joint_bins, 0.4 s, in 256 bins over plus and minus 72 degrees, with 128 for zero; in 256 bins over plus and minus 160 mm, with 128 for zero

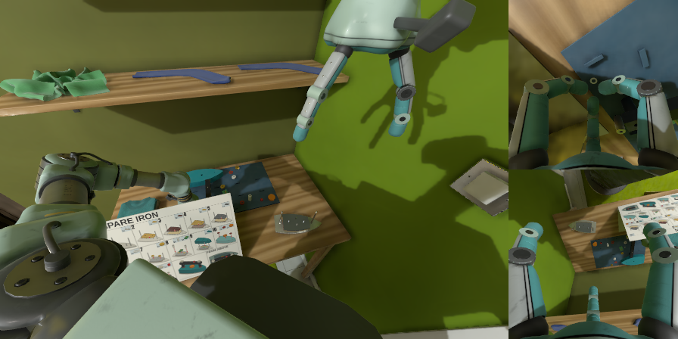R joints 160 -2 -133 83 -44 98 108, 383 24 619, 0 0 -100, 0 100 0, 142, tips 0 -82 147, 71 41 147, -71 41 147. L joints 61 71 -104 96 89 -59 -92, 358 469 33, 0 0 -100, 77 64 0, 18, tips 0 17 133, 15 -8 132, -14 -8 132. Torso joints 462. Base. Camera 99 38 746, 65 30 -70, 42 -91 0

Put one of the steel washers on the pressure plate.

128 128 128 128 128 128 128 255 128 128 128 128 128 128 128 128 128 124 125 128 123 126 133 126 32 128 128 128 128 128 128 128 128 128 128 128 128 128
